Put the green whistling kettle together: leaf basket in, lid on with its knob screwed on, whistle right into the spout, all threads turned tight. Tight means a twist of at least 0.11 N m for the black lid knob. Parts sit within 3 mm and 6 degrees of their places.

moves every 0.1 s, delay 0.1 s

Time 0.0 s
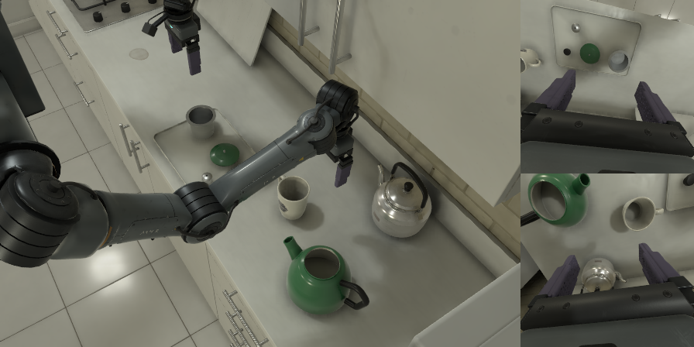C552 R538736439500600500447500585094e469704387 L451717515500600500447500585094e383624528

hold
B500503504
B499511515
B498522529
B497533543
B496542555
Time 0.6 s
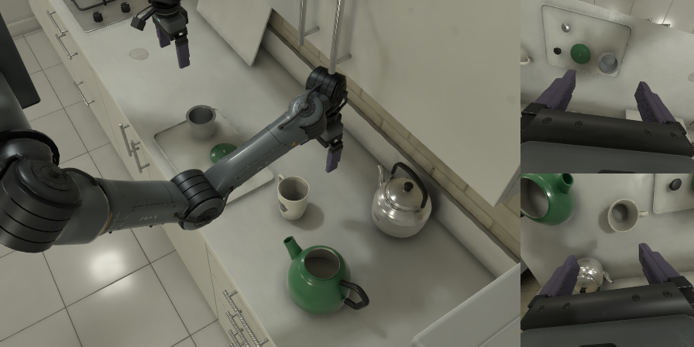C552 R534735449500600500443500582094e466704395 L443717521500600500443500582094e374624532

B494548563
B493552569
B493554572
B493554571
B494551567
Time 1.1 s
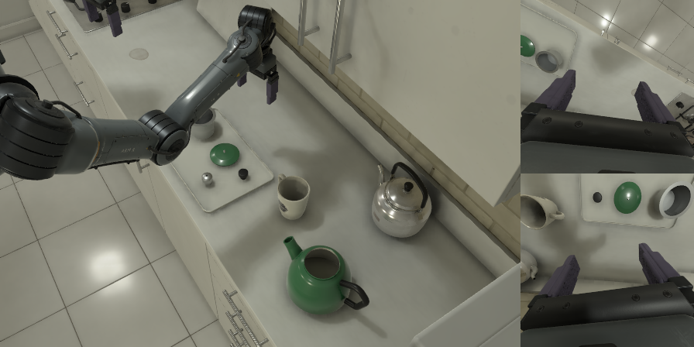C552 R492735511500600500423500564094e445704435 L386717555500600500423500564094e323624546

B495545560
B496537551
B497529539
B498519525
B499508511
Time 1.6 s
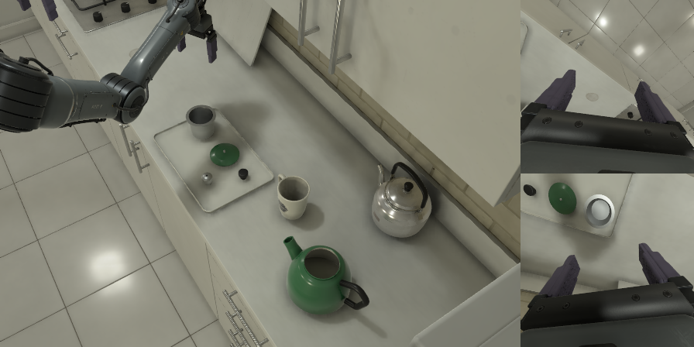C552 R452736546500600500412500548094e419704466 L339717569500600500412500548094e276624547

hold
hold
hold
hold
hold
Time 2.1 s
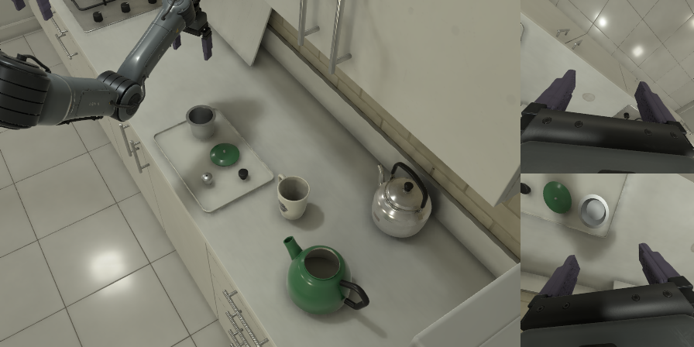C552 R451736547500600500412500547094e417704468 L338717569500600500412500547094e272624547

R501514497505500498460
R502530493510499496460
R503544487510498495460
R504549486509498496500
R503552484504498498500
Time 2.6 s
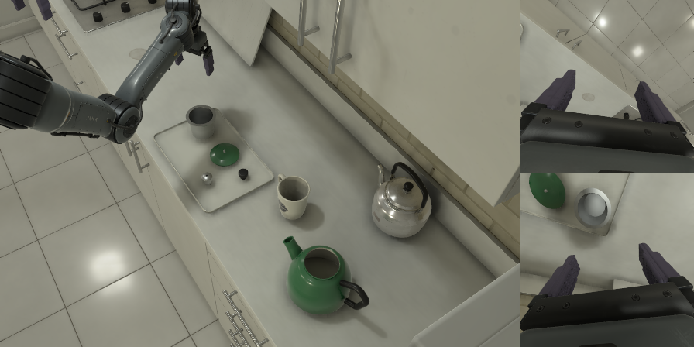C552 R452750544506599512411499545092e415712458 L337717569500600500412500547094e272624547

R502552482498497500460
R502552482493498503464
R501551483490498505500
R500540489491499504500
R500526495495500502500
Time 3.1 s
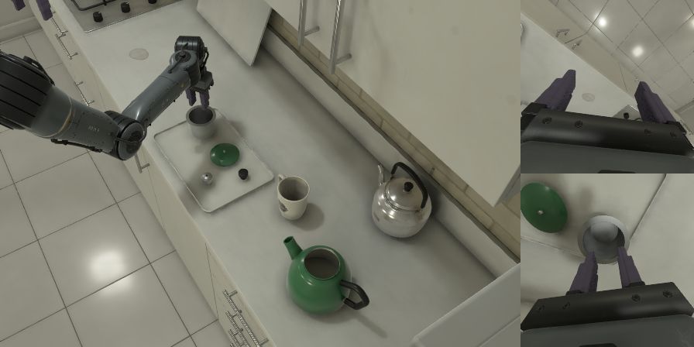C552 R453778534501600503409500541034e418717450 L337717569500600500412500547094e272624547

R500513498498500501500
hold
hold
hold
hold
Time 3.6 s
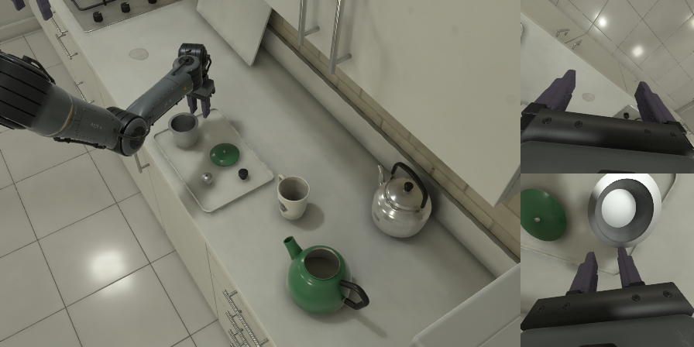C552 R453783534500600500409500541034e419716452 L337717569500600500412500547094e272624547

hold
hold
R498499500
R490497495
R481495488
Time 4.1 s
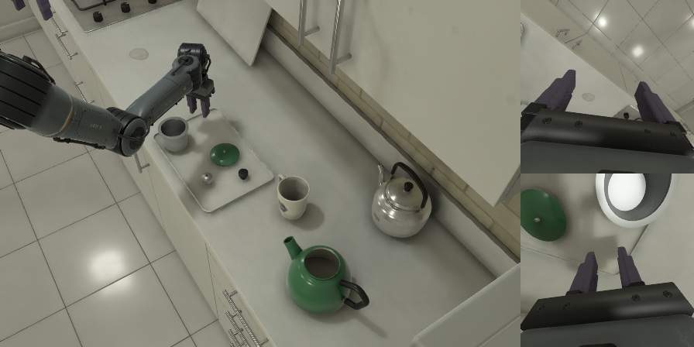C552 R452783533500600500409500542034e419716451 L337717570500600500412500547094e272624547

R474496482
R471497480
R469502480
R470508481
R479514487
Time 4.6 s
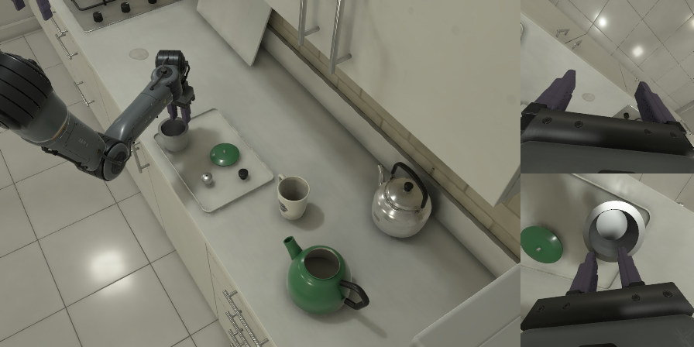C552 R439781524500600500409500541034e409724440 L337717569500600500412500547094e272624547

R490519493
R497518497
R499515499500500500526
R500509500
hold
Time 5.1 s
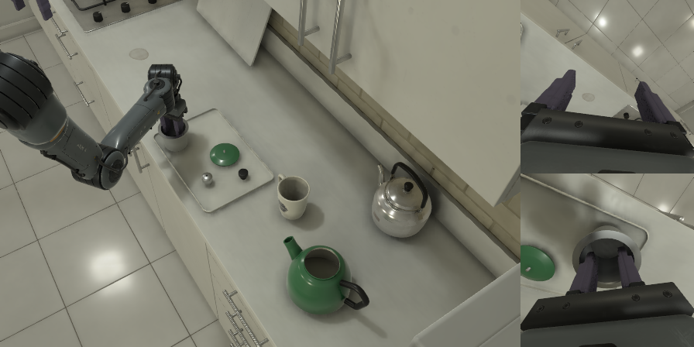C552 R433791520500600500409500541034e407726435 L337717569500600500412500547094e272624547

R500501500
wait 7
R500500500
hold
hold
hold
hold
hold
R504486496503500499500
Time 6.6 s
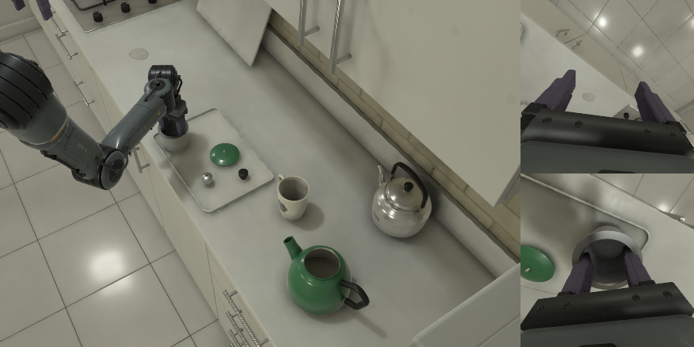C552 R433791520500600500409500541049e407726435 L337717569500600500412500547094e272624547

R510473490507500497500
R522471479511500494500
R532474469515501492500
R538477461515502491500
R539480460514502489500
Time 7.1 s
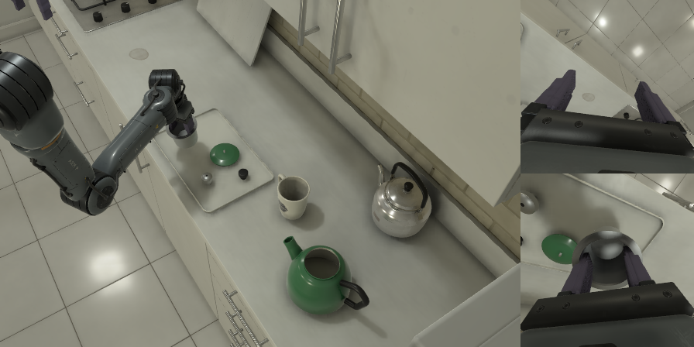C552 R444778510510598519409500543050e404730421 L337717569500600500412500547094e272624547

R540481460511502488500
R540482458509502488500e507496452
R540484457506503488500e510493453
R540485456503503489500e510491457
R539485457501504490500e507491465
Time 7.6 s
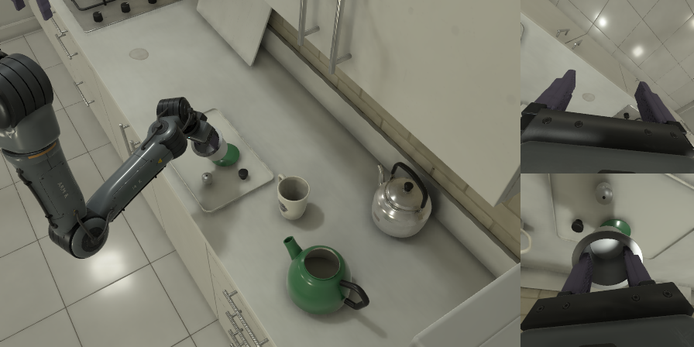C552 R466768487531588535413512547050e404729394 L337717569500600500412500547094e272624547

R540486456498504491500e504492473
R539487455496504493500e499496486
R539487455495505495500e496501500
R538488454493505498500e494506517
R538489454492504500500
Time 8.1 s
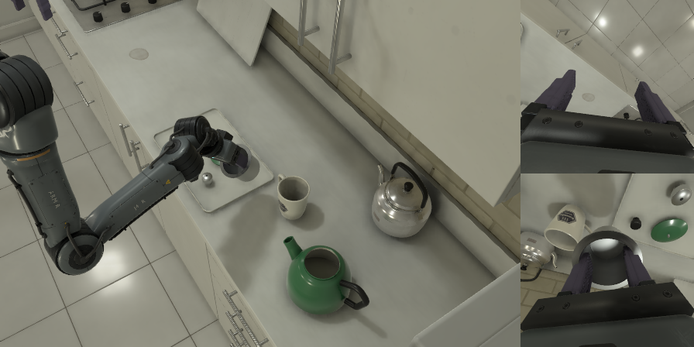C552 R488761462545585527419526553050e405727383 L337717569500600500412500547094e272624547

R538490454492504502500
R536491453491504504500
R535491453491504506500
R535492454492504509500
R535493455493503511500
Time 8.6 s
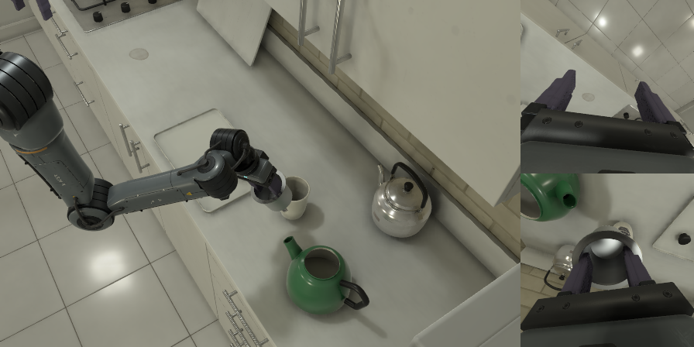C552 R506756439542590512421530554050e408730411 L337717569500600500412500547094e272624547

R535493456494502512500
R535493454495502513500
R535494454496502514500e552479485
R534497455497502515500e548479470
R532501457498501515500
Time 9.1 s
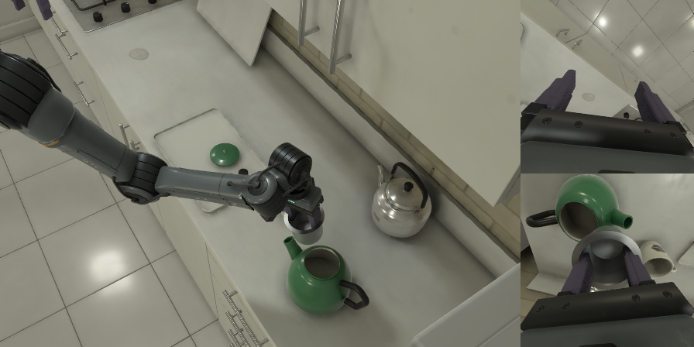C552 R527753412517598501418514555050e435720421 L337717570500600500412500547094e272624547

R525508467499501512500
R516513479499501509500
R506511490
R502503497500500501500
R500500500
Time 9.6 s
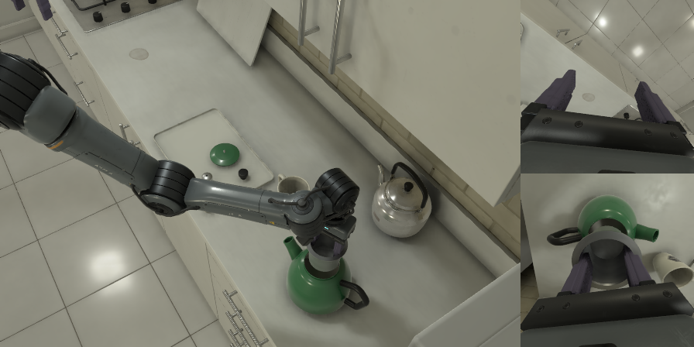C552 R537757399500600500417500556050e452710406 L337717569500600500412500547094e272624547

hold
hold
hold
R501500500
hold
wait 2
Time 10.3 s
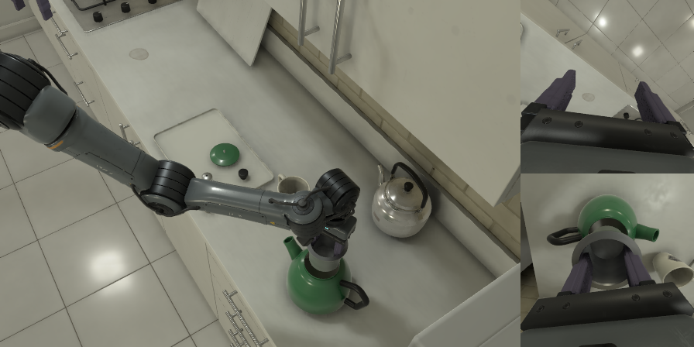C552 R537757399500600500417500556050e453710406 L337717569500600500412500547094e272624547

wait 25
R498507499
R497514499
R497519499
R499520499
R500524500
